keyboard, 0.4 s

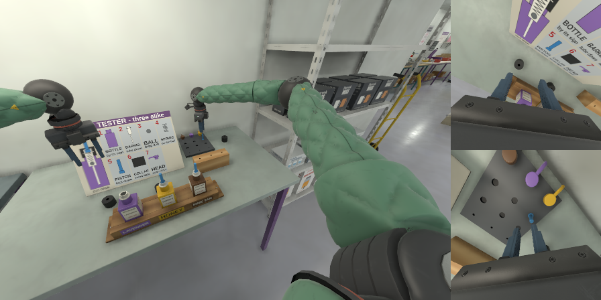R -146 444 850, 1 100 -1, 13 1 99, 23. L -470 328 411, 0 100 0, 69 0 72, 54. Base. Camera 540, 0 58 82, 100 -1 0

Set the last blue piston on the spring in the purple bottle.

R> a1 f12 w10 q2
